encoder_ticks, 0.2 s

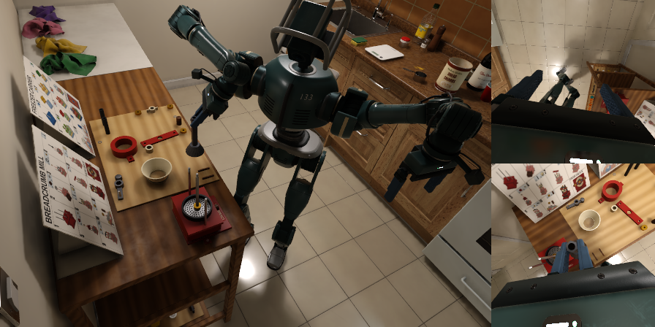R joints 142 30 -114 109 -75 101 121, 425 -193 351, 32 -46 -83, -83 -56 0, 17. L joints 150 49 -130 65 -62 114 -125, 438 432 433, 0 1 -100, 72 -69 0, 110. Torso joints 407. Base. Camera 1095 266 989, -66 -27 -71, -47 88 10
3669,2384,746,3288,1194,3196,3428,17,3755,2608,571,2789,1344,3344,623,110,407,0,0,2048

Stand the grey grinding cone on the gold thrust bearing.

3645,2321,773,3160,1155,3158,3271,0,3755,2609,571,2791,1344,3343,624,110,407,0,0,2048
